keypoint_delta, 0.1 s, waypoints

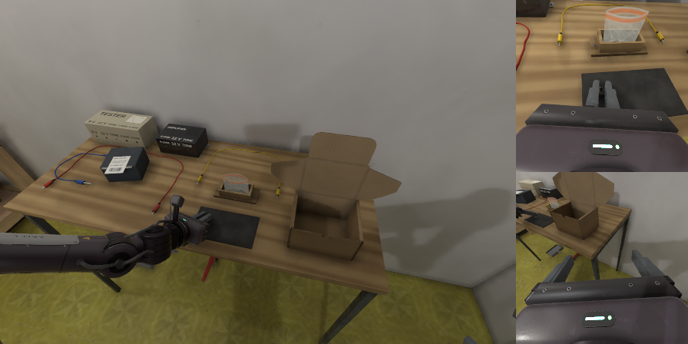R 412 473 95, -30 38 87, 94 -5 34, 110. L -162 594 415, 32 57 75, 92 1 -39, 9. Base. Head 13 44. Camera 617, 0 70 72, 100 0 0

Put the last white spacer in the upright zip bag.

R501500500499501500499500500 L500500500492500504509500497 B500500500 E498501
